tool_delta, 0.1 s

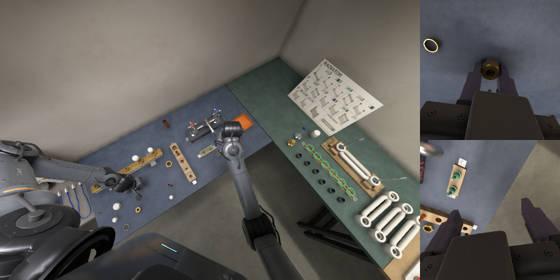R 82 714 237, 0 100 0, 93 0 -37, 94. L -422 927 58, 0 100 0, 84 0 54, 27. Base. Head 22 69. Camera 946, 0 93 36, 100 0 0

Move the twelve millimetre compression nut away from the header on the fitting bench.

R500500500 L500500502500500500473 B500500500 E501500
